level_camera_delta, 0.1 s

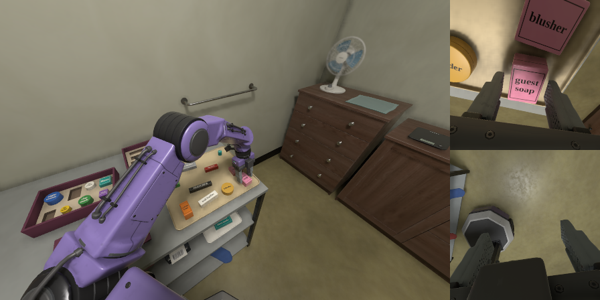R 605 294 127, 0 100 0, 92 0 -40, 94. L 94 558 465, 12 98 -17, 79 1 61, 56. Base. Camera 597, 0 65 76, 100 0 0

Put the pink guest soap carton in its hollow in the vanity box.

R500500500 L500503500500500500500 B500500500
